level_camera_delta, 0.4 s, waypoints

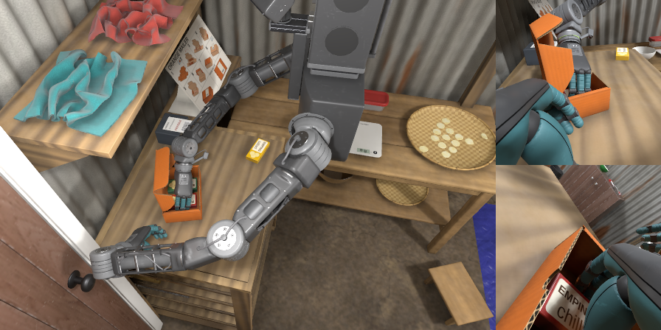R -261 1186 714, -22 97 -11, 12 -8 -99, 53, tips 13 6 124, 22 74 126, 4 74 126, -13 74 122. L -302 1102 501, 50 86 8, 2 8 -100, 52, tips 15 -13 124, 21 -80 125, 4 -81 125, -13 -81 121. Base. Camera 1216, -1 80 60, 100 2 0

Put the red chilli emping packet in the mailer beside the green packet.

R500501501500500500520t500493500i500514500m500514500r500513500 L500500500500500500499t500500500i500500500m500499500r500500500 B500500500
